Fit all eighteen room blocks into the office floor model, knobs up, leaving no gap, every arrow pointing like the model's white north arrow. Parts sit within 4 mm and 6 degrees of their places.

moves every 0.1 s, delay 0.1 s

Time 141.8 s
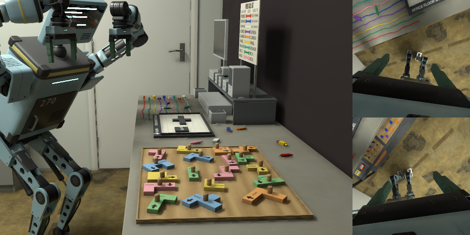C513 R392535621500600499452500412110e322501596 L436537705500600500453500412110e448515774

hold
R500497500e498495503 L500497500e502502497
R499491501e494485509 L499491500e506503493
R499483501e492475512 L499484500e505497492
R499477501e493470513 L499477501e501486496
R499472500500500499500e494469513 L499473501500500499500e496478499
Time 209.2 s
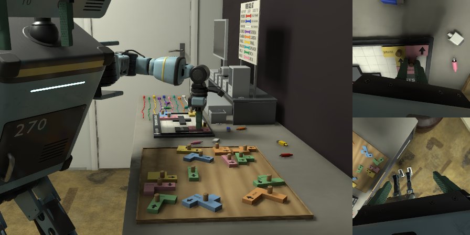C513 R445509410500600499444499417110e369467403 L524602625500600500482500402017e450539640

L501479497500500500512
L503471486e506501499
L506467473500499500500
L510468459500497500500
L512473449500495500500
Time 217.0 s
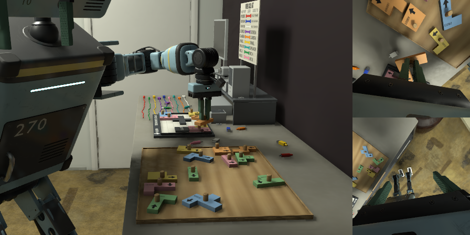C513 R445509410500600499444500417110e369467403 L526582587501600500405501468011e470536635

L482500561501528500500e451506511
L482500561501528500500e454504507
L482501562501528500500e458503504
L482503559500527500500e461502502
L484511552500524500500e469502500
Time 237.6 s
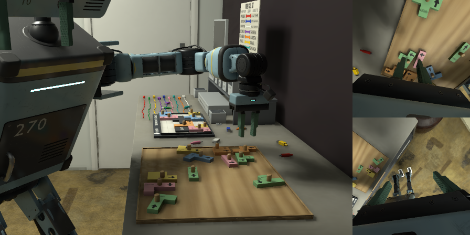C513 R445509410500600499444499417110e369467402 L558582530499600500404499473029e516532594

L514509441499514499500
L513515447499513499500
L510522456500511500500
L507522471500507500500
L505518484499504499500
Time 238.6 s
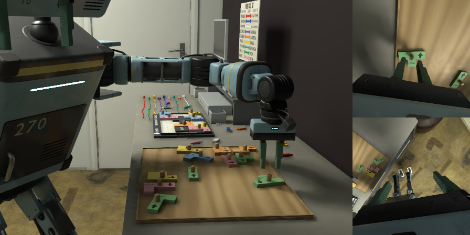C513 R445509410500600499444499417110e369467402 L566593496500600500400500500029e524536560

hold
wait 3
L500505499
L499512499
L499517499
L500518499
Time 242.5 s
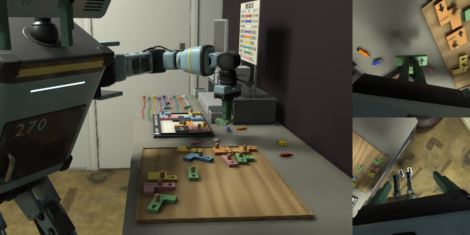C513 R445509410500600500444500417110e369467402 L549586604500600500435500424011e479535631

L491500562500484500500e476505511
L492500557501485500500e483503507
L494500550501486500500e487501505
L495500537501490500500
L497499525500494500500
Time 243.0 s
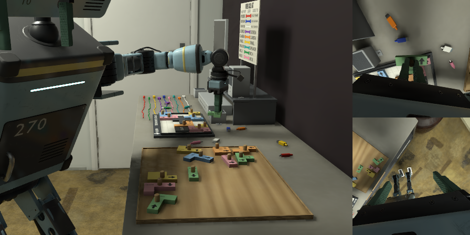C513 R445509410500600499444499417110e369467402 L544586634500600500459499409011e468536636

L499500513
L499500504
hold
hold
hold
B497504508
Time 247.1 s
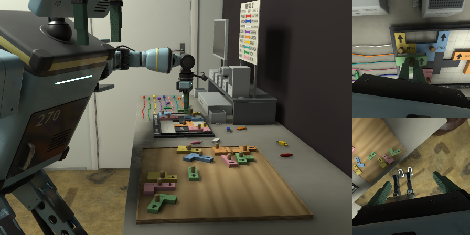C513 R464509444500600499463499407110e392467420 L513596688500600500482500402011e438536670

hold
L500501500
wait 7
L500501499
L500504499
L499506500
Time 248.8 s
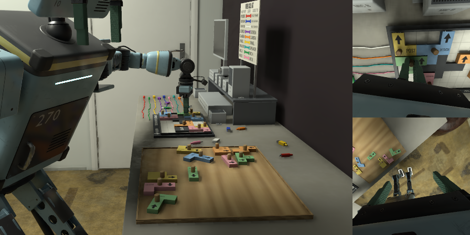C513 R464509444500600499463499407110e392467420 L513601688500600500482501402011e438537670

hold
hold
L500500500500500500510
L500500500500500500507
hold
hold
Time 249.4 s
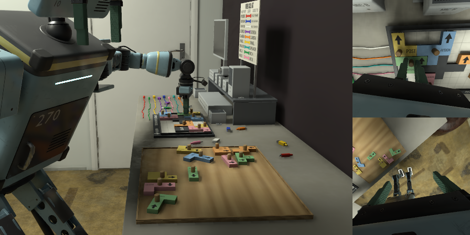C513 R464509444500600499463499407110e392467420 L513601688500600500482501402021e438537670

hold
hold
L500490499
L501479497500500500511e498503501
L503472486
L505469472
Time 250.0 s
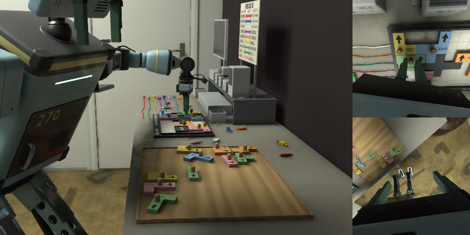C513 R464509444500600499463499407110e392467420 L513597687501600500482501402018e438537670

L508469458500499501500
L510473449
L511484443500499500500
L511493439
L512498438499499500500e523501496
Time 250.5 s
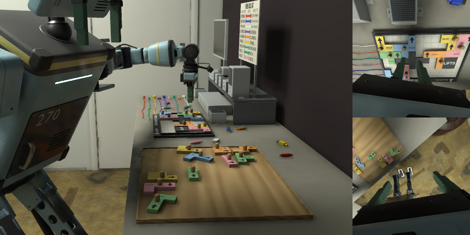C513 R464509444500600499463499407110e392467420 L518583664500600501483501401029e441535669

L512500438499498500500
L512500439
L512500439
L512501438499499501500
L511501438
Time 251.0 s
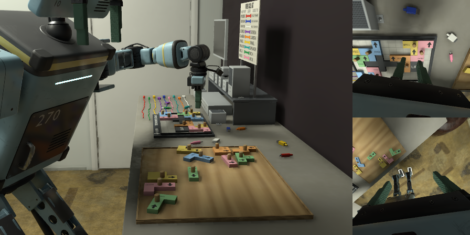C513 R464509444500600499463499407110e392467420 L525582631501600501485501401029e457534666

L511500439500499500500
L512500439500499500500
L512500439499498500500e542495472
L512500439
L512499440
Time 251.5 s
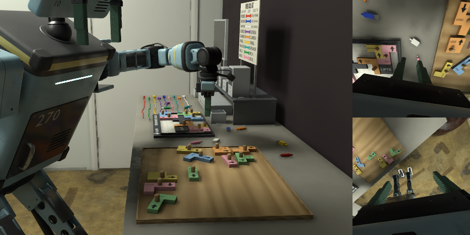C513 R464509444500600499463499407110e392467420 L532582598500600500488500401029e480533653

L511501439500499500500
L511501439
L512501439500499499500e532496453
L512504440499499499500e528495451
L511509442499499500500
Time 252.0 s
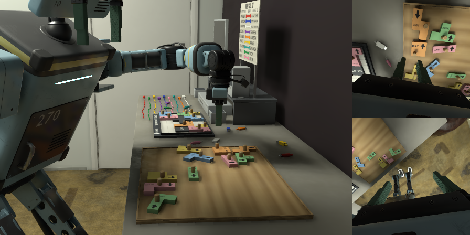C513 R465509444500600499463499407110e392467420 L539583565500600501490501401029e500531630

L509516449500499500500
L508521457500499500500
L506521472
L503518484499499499500
L501510493
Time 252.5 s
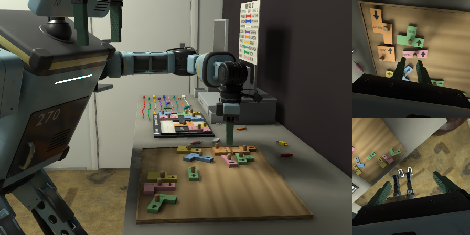C513 R465509443500600499463499407110e392467420 L544591540499600501492501400029e510534608

hold
hold
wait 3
L500500501
hold
hold
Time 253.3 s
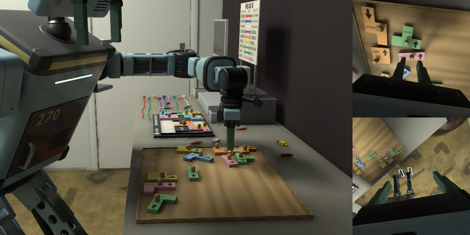C513 R464509444500600499463499407110e391467420 L545593538500600500492500400029e510536607

hold
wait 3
L500506499
L500513498
L500518499
L500518500
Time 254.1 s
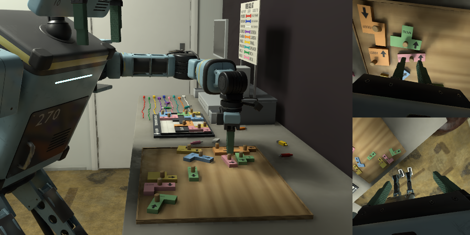C513 R464509444500600499463499407110e391467420 L545597538500600500492500400029e510537606

L499514500
L500507500
L500503499
L500501499
hold
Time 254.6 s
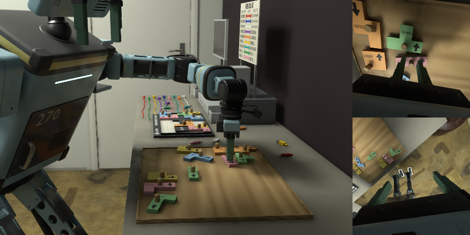C513 R464509444500600499463499407110e391467420 L545602538500600500492500400029e510540606

L500500500500500500470
hold
hold
hold
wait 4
L500490500e501492500
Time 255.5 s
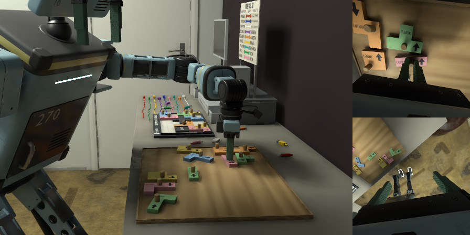C513 R464509444500600499463499407110e392467420 L545602538500600500492500400011e510540606

L500480502
L499471511
L498466522
L497466536500501500500
L495472548500502501500
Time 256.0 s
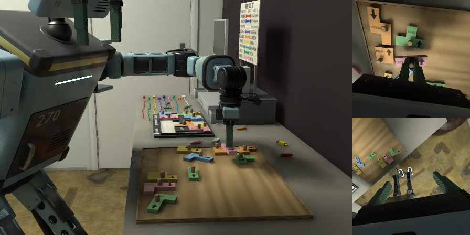C513 R464509444500600500463500407110e392467420 L544591542501600500492500400011e509534611

L495482556e481491545
L495491559501501501500
L494497560501501500500
L494499559500502500500
L494500560
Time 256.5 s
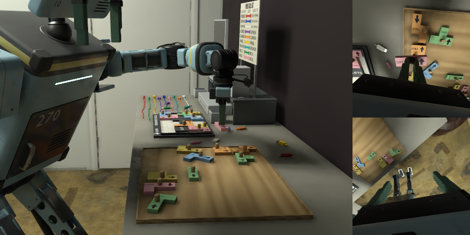C513 R464509444500600500463500407110e392467420 L541582571500600500490500401011e497531635

L494500559
L495500559501501500500
L495500560501502500500
L494500560
L494500560500501500500
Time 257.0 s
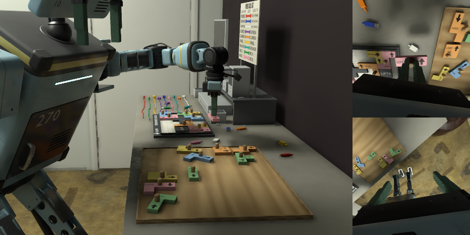C513 R464509444500600500463500407110e392467420 L537582604500600500487500401011e479533654

L494500560500501500500
L494500560501501500500
L495500560501501500500
L495500560500501500500
Re500500499 L494500560500502500500e479503508
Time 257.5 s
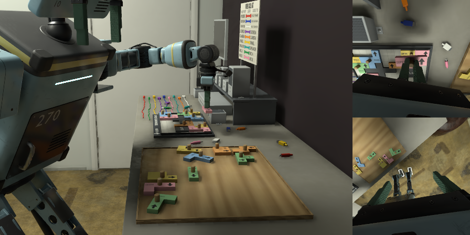C513 R464509444500600500463500407110e392467420 L533582636500600500485500401011e462534664

L494500560e483504506
L495502560501501500500e487503505
L495506558501501500500
L495512550501501500500
L496518540501501500500
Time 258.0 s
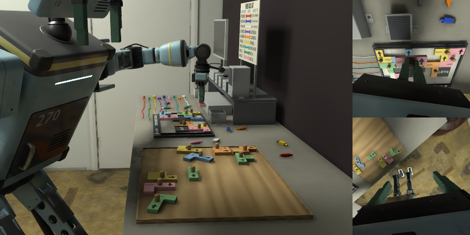C513 R464509444500600499463500407110e392467420 L529583668500600500482500402011e453535667

L498520526501501500500
L499518514
L499511505500501500500
hold
hold
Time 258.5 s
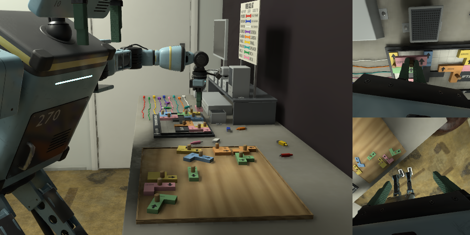C513 R465509444500600499463499407110e392467420 L527592681499600501481500402011e452535667

hold
hold
hold
L501500499
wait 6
L500505501500500499500
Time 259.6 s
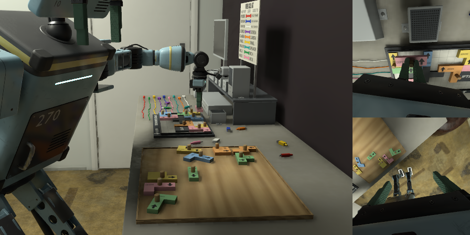C513 R464509444500600499463499407110e392467420 L528592681499600500481500402011e452535667

L500510502
L500513502
L500514501
L500511500
L500508500
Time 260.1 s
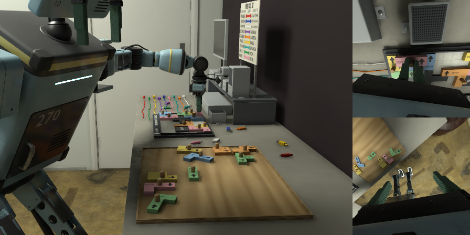C513 R465509444500600499463499407110e392467420 L528598682500600500481500402011e453535667

L500507500
L500506500
L500505499
L500504499
L500502500
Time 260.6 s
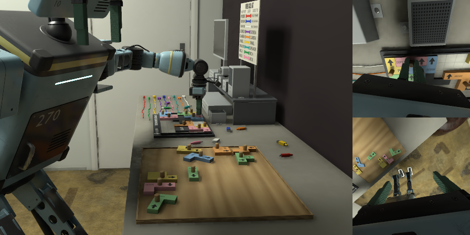C513 R464509444500600499463499407110e392467420 L528601681500600500481500402011e453535667

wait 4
L500501501
hold
hold
L500501500500500500510
L500501500500500500507
hold
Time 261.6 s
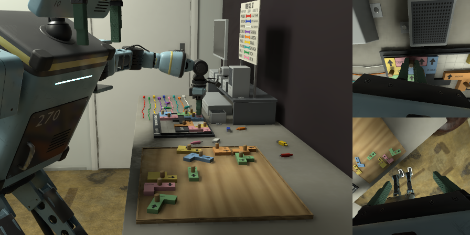C513 R464509444500600499463499407110e392467420 L528602682500600500481500402020e453535667

hold
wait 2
L500490500
L500479498500500500511
L503470487500502500500
L507467473500504500500
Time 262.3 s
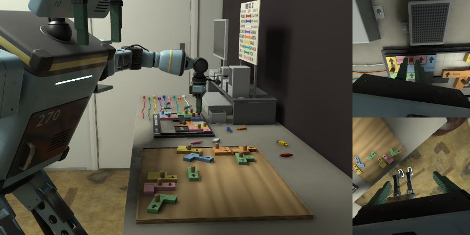C513 R465509444500600499463499407110e392467420 L528597681500600500481500402022e452535667

L511469459501510500500
L513473449500516500500
L514483444500520501500
L515493440500523501500
L516499439500525500500
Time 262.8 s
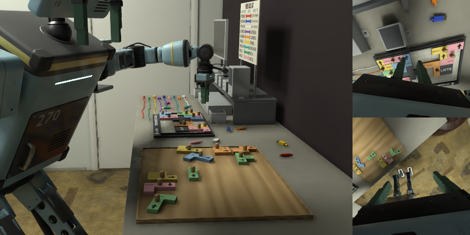C513 R464509444500600499463499407110e392467420 L534583659501600501459501409029e457534665

L515501439499525500500
L515501439499525500500
Re501500500 L515500439499524500500e533497481
L515500439500524500500
L516499439500524500500
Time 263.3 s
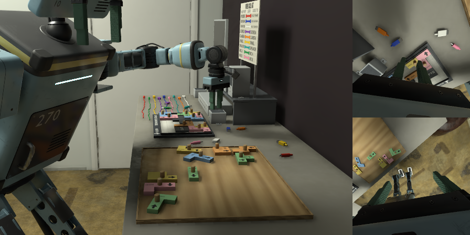C513 R464509444500600499463499407110e392467420 L543583627500600500423501436029e473534658

L515501440500524501500
L515500440499524500500
L515500440499524500500
L515501440500524500500e532496461
L515505440500524500500e529496459
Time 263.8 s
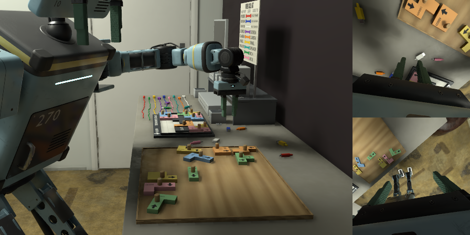C513 R464509444500600499463499407110e392467420 L552582594500600500403500477029e492532642

L515509442500524500500
L513516450500521500500
L510521458499518499500
L507522472499512499500
L504518484500506499500
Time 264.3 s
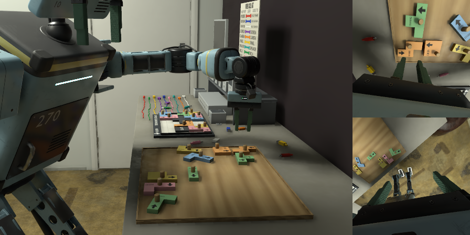C513 R465509444500600499463499407110e392468420 L560589565500600500402500518029e506534620

L502510493500502500500
hold
L500500500
hold
hold
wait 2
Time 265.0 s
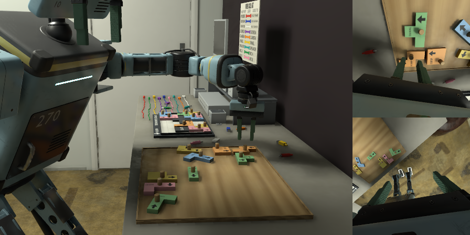C513 R464509444500600499463499407110e392468420 L561594561500600500403500524029e507536616

hold
L499506499
L499513498
L499517499
L500517500e500504499
L500514500
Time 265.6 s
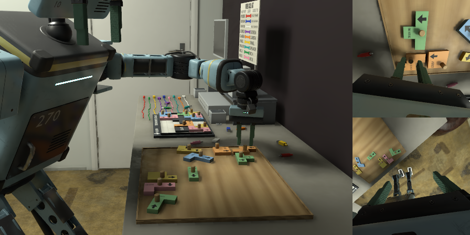C513 R465509444500600499463499407110e392468420 L561599560500600500403500524029e508538615

L500508500
L500504500
hold
hold
L500499500500500500470
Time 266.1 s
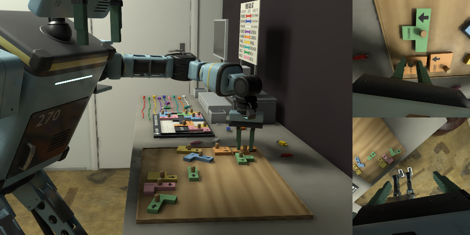C513 R464509444500600499463499407110e392467420 L561602560500600500403500524029e508539615

hold
hold
hold
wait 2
L500490500
L500479502
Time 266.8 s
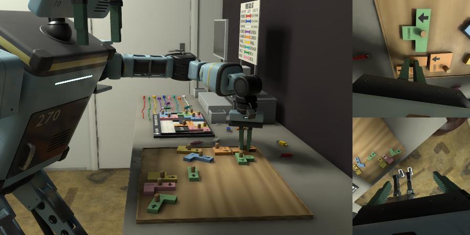C513 R464509444500600499463499407110e392467420 L561602560500600500403500524011e508539615

L496469511500498500500
L490466522500495500500
L485467534500487500500
L482473542500477500500e481488538
L480483546500469501500e476492541
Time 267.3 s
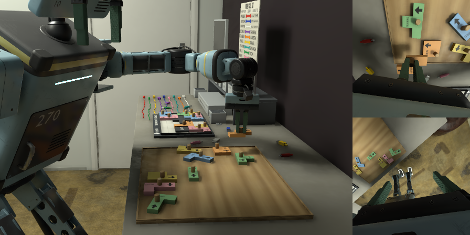C513 R464509444500600500463500407110e392467420 L557587569501600500401501514011e504533625

L478492548500466501500e472497542
L478498549500464501500e469502540
L478498550500463500500e467502538
L478499550500464500500
L477501550500464501500
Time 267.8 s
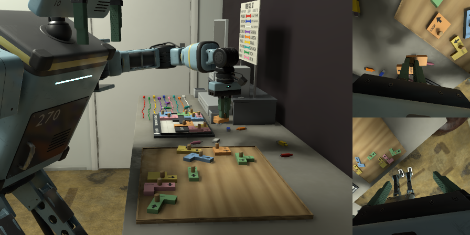C513 R464508444500600499463500407110e392467420 L545582595501600500412501453011e487532646

L478500550500464501500
L479500550501464500500
L478500550501463500500
L478499550500463500500
L478499550500464500500
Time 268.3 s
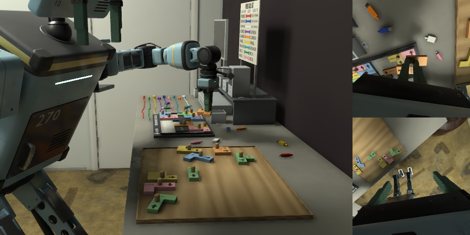C513 R464509444500600500463500407110e392467420 L532582622501600500462501408011e466534661

L478500550500464501500e462504515
L478500550501464500500e464505512
L478500550501464500500e466504509
L478500549500464500500e468504507
L478500550500464500500e470504505
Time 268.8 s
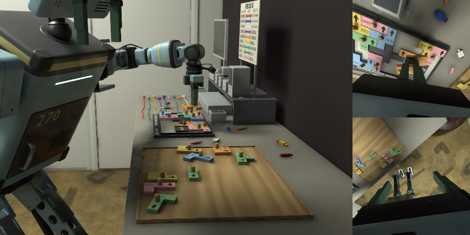C513 R464509444500600499463500407110e392467420 L519582649500600501529500404011e445536669

L478500550500464500500e471504504
L478500550501463500500
L478501550501464500500
L479504548500465500500
L481511545500468500500e485504500
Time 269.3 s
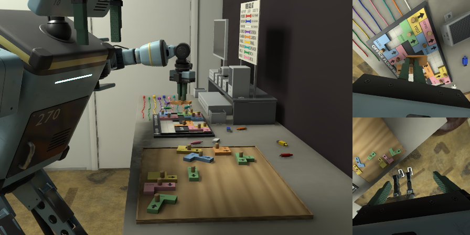C513 R464509444500600499463499407110e392467420 L506583675500600500583500444011e431537670

L483519539501474500500
L488521527501484500500
L493519514500493500500
L498511505500498500500
L500503501
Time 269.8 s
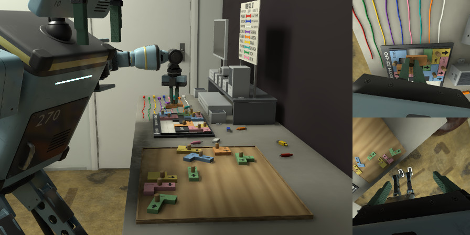C513 R464509444500600499463499407110e392467420 L498592693500600500598500481011e425538670

hold
hold
hold
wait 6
L501505500500499500500
L501510501499498500500
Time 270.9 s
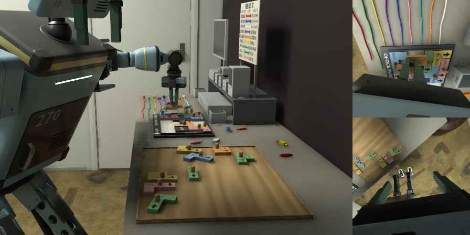C513 R464509444500600499463499407110e392467420 L498592693500600500598500482011e425538670

L501512501
L500511501
L500507500
L500503500
L500501500
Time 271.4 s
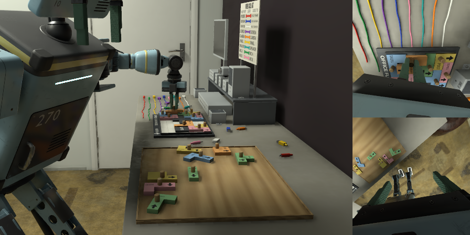C513 R464509444500600499463499407110e392467420 L499598693500600499599500483011e426539670

hold
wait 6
L500501500501500500500
L500504500
L500506500
L500506501
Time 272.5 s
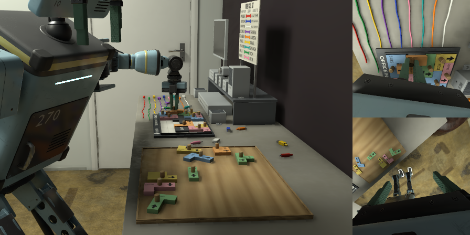C513 R464509444500600499463499407110e392467420 L499599693500600500599500483011e426539670

L500506500e500504501
L500506500e500504500
L500504500e501503499
hold
hold
